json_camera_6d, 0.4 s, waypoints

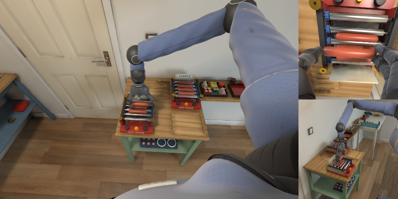R -55 25 904, 1 62 79, -100 -4 5, 117, tips 0 -70 177, 15 69 178, -15 69 179. Base. Head -19 51. Camera 870, 0 -63 -78
{"arm": {"position": [-0.055, 0.025, 0.904], "rotation": [-0.064, 0.785, -0.616, -0.998, -0.042, 0.049], "gripper": 0.117, "thumb": [0.000, -0.070, 0.177], "index": [0.015, 0.069, 0.178], "middle": [-0.015, 0.069, 0.179]}, "base": [0.000, 0.000, 0.000], "head": [-0.333, 0.887]}

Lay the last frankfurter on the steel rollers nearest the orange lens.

{"arm": {"position": [-0.080, 0.081, 0.888], "rotation": [-0.064, 0.780, -0.623, -0.998, -0.043, 0.050], "gripper": 0.103, "thumb": [0.000, -0.066, 0.178], "index": [0.015, 0.066, 0.179], "middle": [-0.015, 0.066, 0.179]}, "base": [0.000, 0.000, 0.000], "head": [-0.333, 0.886]}
